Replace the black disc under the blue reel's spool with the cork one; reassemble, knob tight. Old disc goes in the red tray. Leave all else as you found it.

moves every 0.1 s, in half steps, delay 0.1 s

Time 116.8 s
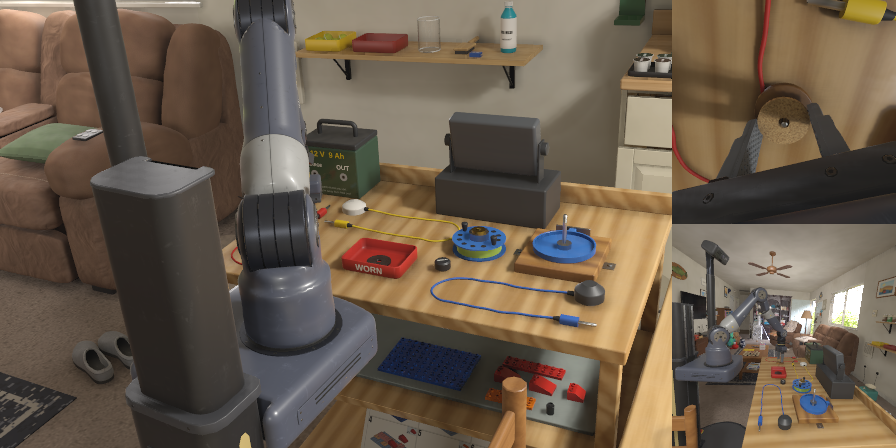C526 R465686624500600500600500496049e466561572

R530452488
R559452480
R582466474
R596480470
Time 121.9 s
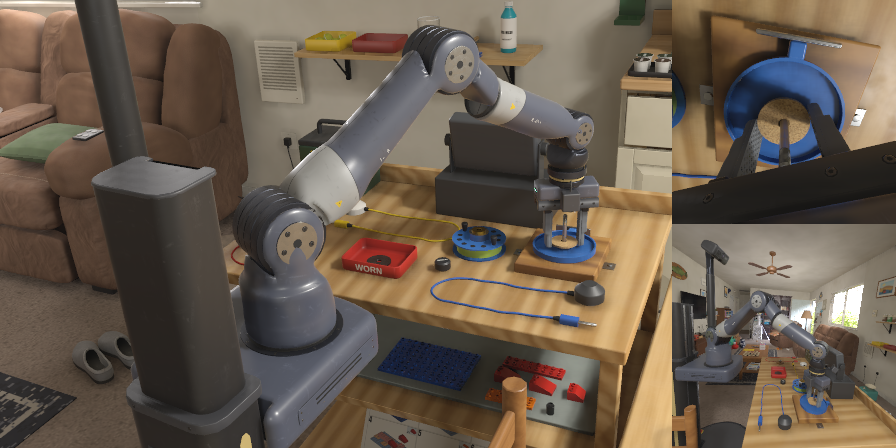C526 R596682584500600499600500496049e534578548

R499500497502500501513
hold
R498500499
hold
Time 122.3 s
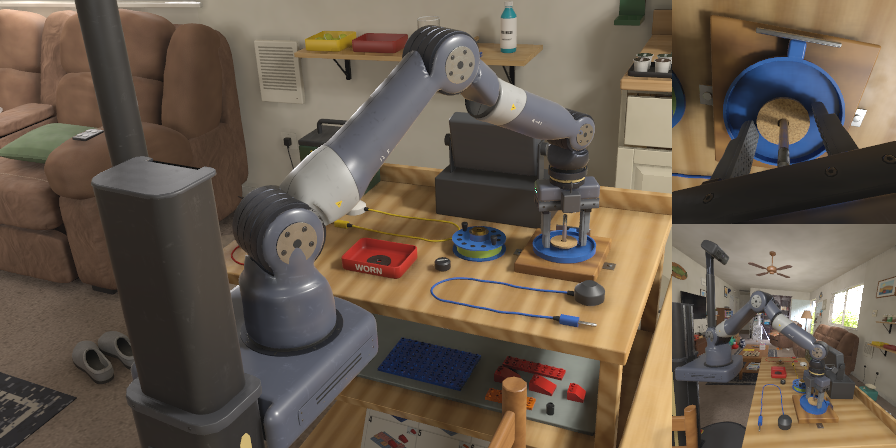C526 R596683584500600500600500496062e534578548

R498490499
R499474497
R499454497
R498440499
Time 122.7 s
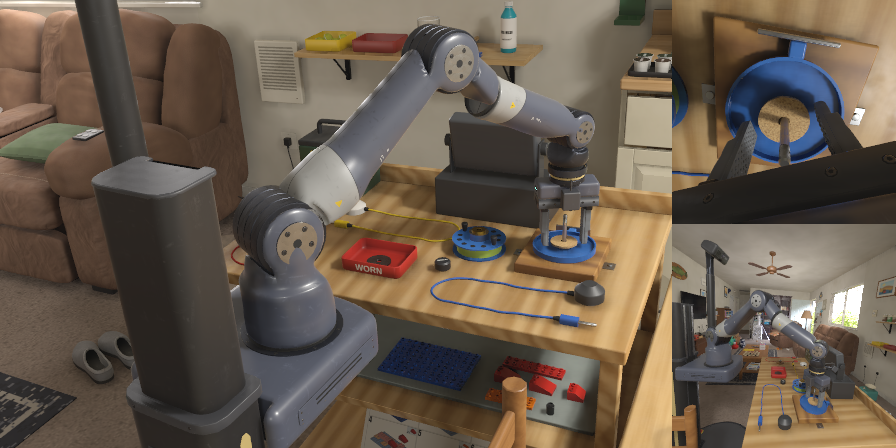C526 R596680584500600500600500496062e534577548

R498434499
R500434500
R484442505500500500497
R454460520
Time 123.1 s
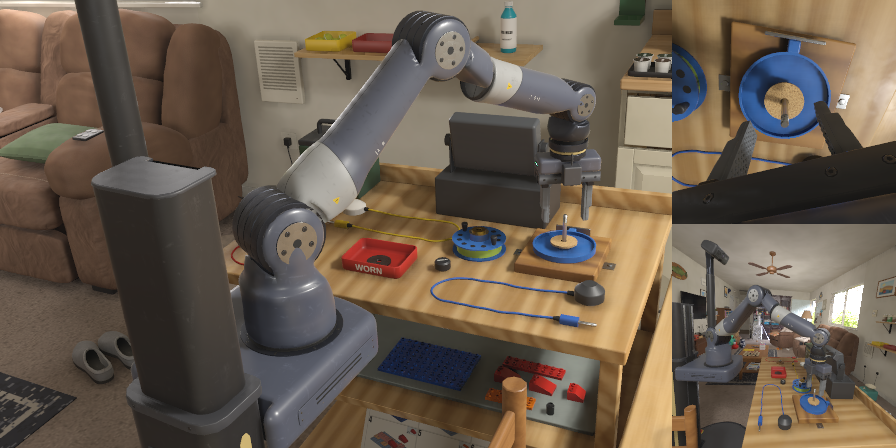C526 R596667584500600500600500496062e530571546

R428484531500500500497
R413504539
R408518541
R407524543
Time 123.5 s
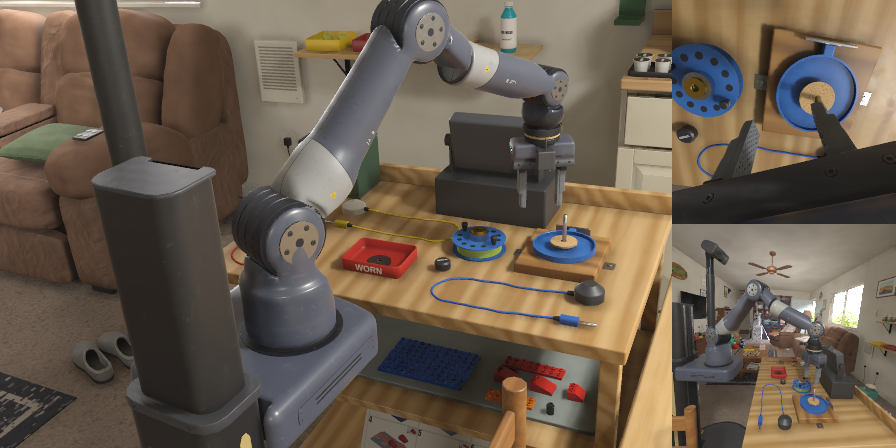C526 R583663590500600500600500496056e522564547

R413526539
R417530537
R435530528
R457530519
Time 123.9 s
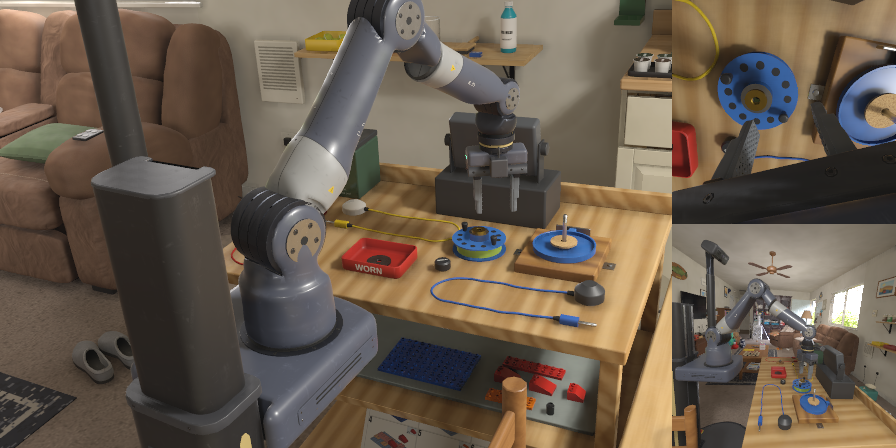C526 R564669600500600500600500496056e514561552

R478522509
R493508501500500500500
R498500499
hold
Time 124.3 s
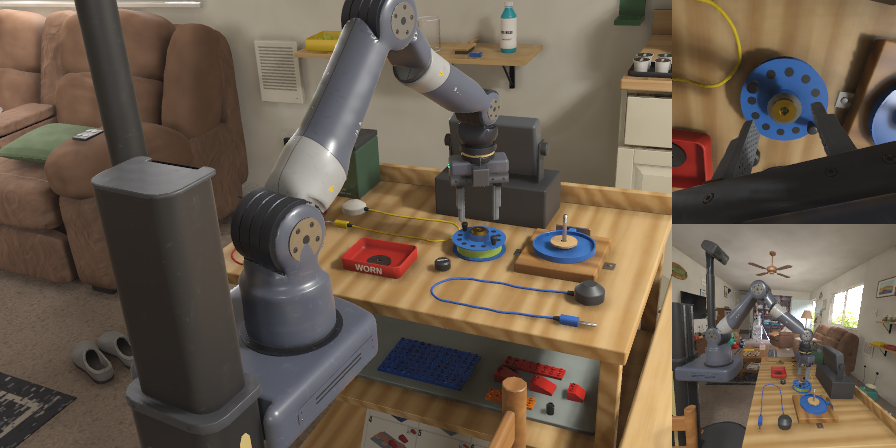C526 R558674602500600500600500496056e512562555

hold
R499520497
R498540495
R498544495
R499536497
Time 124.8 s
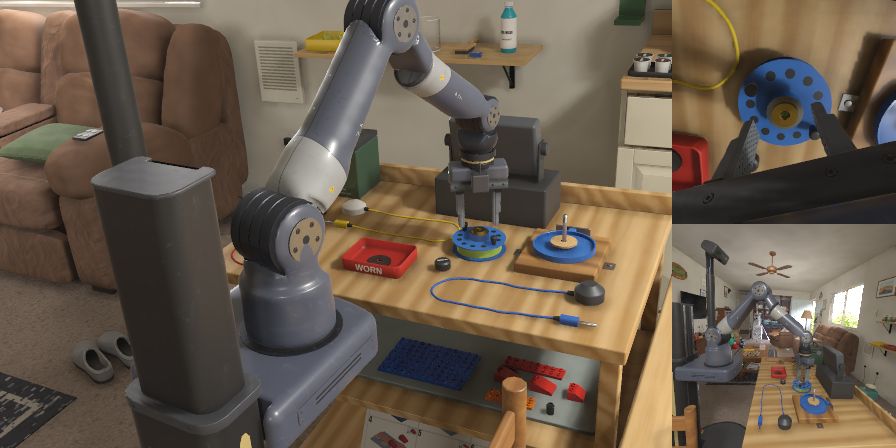C526 R557678602500600500600500496056e513564556

R499520497
R499506497
hold
R500498500500500500460
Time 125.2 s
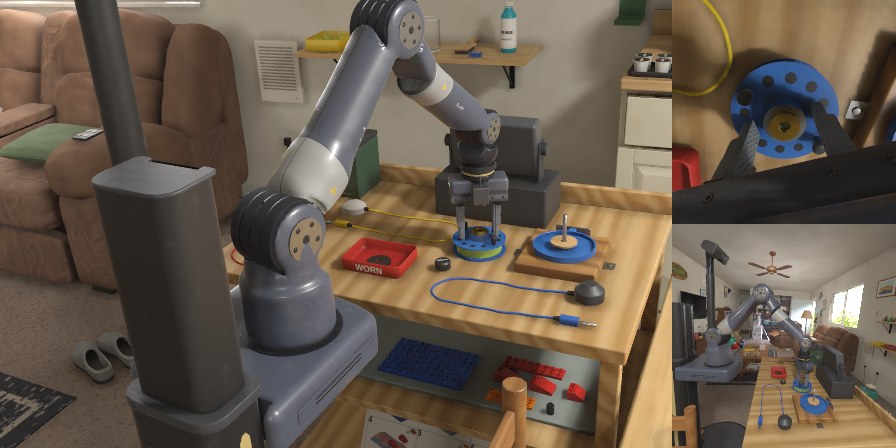C526 R557683602500600500600500496056e515566558

R500498500500500500460
R499498497500500500460
R499500497500500500460
R499500497500500500490
